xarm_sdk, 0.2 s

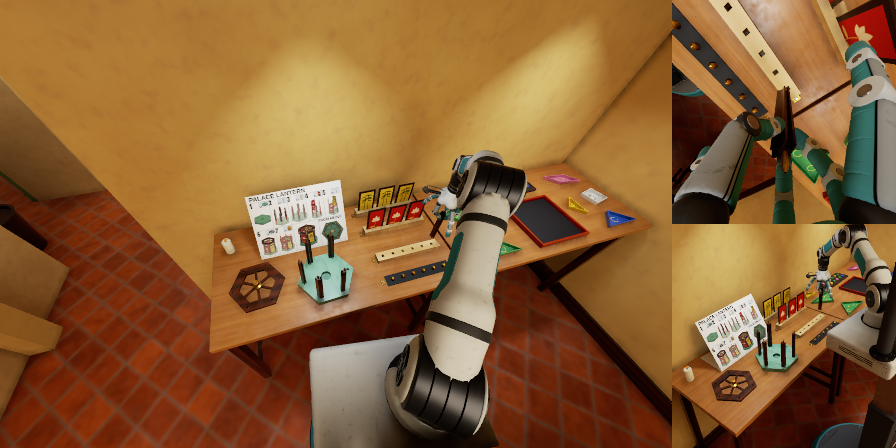R 647 -353 1046, 1 0 -100, 15 -99 0, 8, tips 0 -11 146, 93 -30 144, 7 10 146, -7 10 146, -90 -29 145. Base. Camera 20 174 1816, 64 -8 -76, -13 -99 0
arm.set_servo_cartesian([647.4, -353.2, 1045.7, 179.8, -0.3, 8.7])
arm.set_gripper_position(41)
arm.move_thumb(0.0, -11.0, 145.6)
arm.move_index(92.5, -29.9, 143.6)
arm.move_middle(7.1, 9.8, 145.9)
arm.move_ring(-7.2, 10.0, 146.2)
arm.move_little(-89.6, -29.2, 144.7)
base.move(0.0, 0.0, 0.0)

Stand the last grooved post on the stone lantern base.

arm.set_servo_cartesian([638.9, -310.4, 1059.5, 179.9, -0.1, 8.7])
arm.set_gripper_position(0)
arm.move_thumb(0.0, 10.0, 130.6)
arm.move_index(88.5, -28.9, 145.5)
arm.move_middle(-4.4, -6.7, 132.5)
arm.move_ring(5.4, -7.5, 132.0)
arm.move_little(-89.1, -28.8, 144.7)
base.move(-0.2, 0.2, 0.0)
